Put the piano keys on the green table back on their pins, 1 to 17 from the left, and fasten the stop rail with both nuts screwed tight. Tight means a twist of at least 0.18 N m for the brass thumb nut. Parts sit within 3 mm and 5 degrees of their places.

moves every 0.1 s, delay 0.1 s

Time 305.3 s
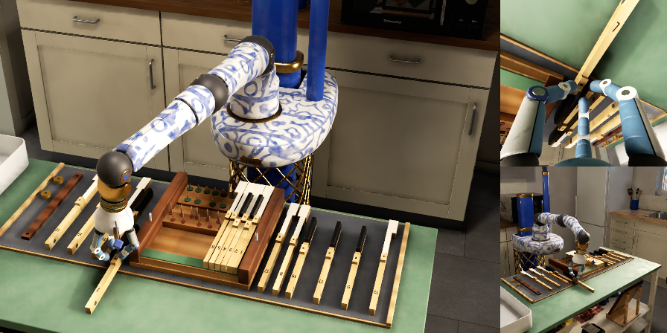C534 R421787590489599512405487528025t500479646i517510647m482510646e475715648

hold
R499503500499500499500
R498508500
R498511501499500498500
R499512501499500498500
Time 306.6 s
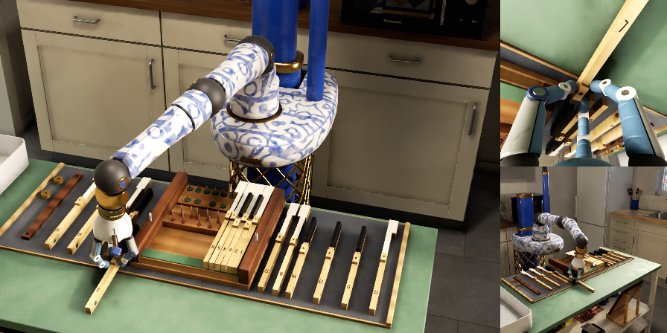C534 R420793590492599510405490528021t500481647i515509647m484509646e473718648

Rt500502500i495497500m504498500
R500500500i499499499m501499499
Rt500511495i489493493m510493493
Rt500520489i479487485m521486485
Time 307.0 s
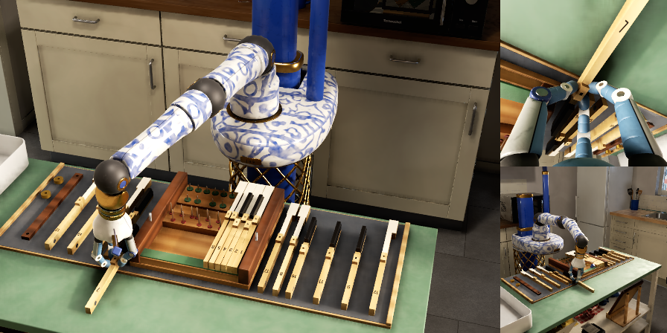C534 R420793590492599510405490528014t500482647i511507646m489508646e473718648

Rt500526484i474483478m527483478
R500499500t500526484i481484484m520483483
R500497500i478484481m522484481
R500494500t500525485
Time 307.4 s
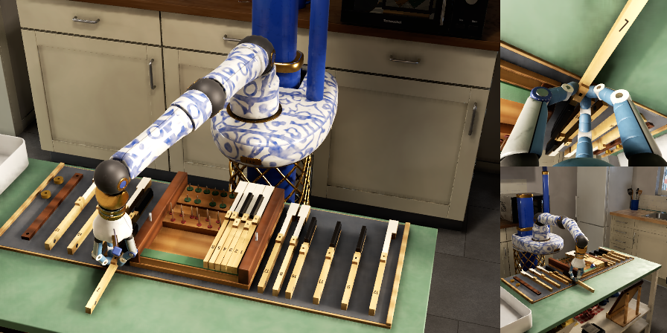C534 R420793590492599510405490528006t500484646i506507643m495507643e473718648

R500489499
R500484499
R500482499
R501484499
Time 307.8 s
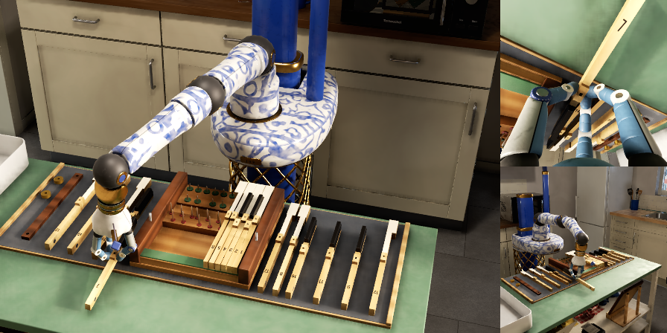C534 R420788590492599510404490528006t500484646i506507643m495507643e473716649

R501489499
R500494500
hold
R500499500
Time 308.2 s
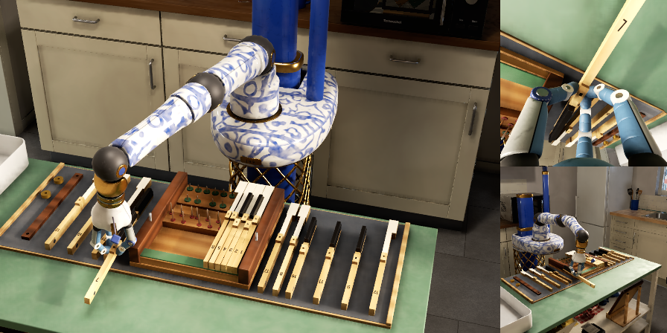C534 R421785589492599510404490528006t500484646i506507643m495507643e472715649

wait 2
R500493501
R502485501
R510475504498500499500
R520471509497500499500e537457498
